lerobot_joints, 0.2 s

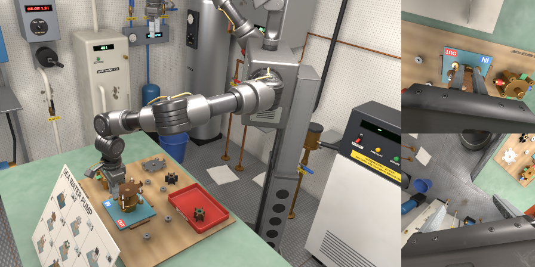R joints 142 7 -142 64 -85 62 124, 573 -241 543, 0 0 -100, 0 100 0, 110. L joints 93 44 -116 73 -67 8 -18, 577 446 122, 1 0 -100, 66 -75 0, 20. Torso joints 884. Base. Camera 235 1295 909, 4 -86 -51, -99 -9 7
{"right_j1.pos": 141.5, "right_j2.pos": 7.1, "right_j3.pos": -141.8, "right_j4.pos": 63.8, "right_j5.pos": -84.8, "right_j6.pos": 62.5, "right_j7.pos": 124.4, "right_grip.pos": 100, "left_j1.pos": 92.8, "left_j2.pos": 44.3, "left_j3.pos": -115.9, "left_j4.pos": 73.0, "left_j5.pos": -67.2, "left_j6.pos": 8.4, "left_j7.pos": -18.3, "left_grip.pos": 18, "t1.pos": 883.9, "forward.pos": 0.0, "left.pos": 0.0, "turn_left.pos": 0.0}

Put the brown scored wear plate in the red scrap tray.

{"right_j1.pos": 141.3, "right_j2.pos": 7.7, "right_j3.pos": -140.9, "right_j4.pos": 64.5, "right_j5.pos": -84.6, "right_j6.pos": 61.5, "right_j7.pos": 125.1, "right_grip.pos": 100, "left_j1.pos": 96.3, "left_j2.pos": 44.7, "left_j3.pos": -116.4, "left_j4.pos": 74.2, "left_j5.pos": -69.7, "left_j6.pos": 10.2, "left_j7.pos": -17.9, "left_grip.pos": 0, "t1.pos": 886.7, "forward.pos": 0.0, "left.pos": 0.0, "turn_left.pos": 0.0}
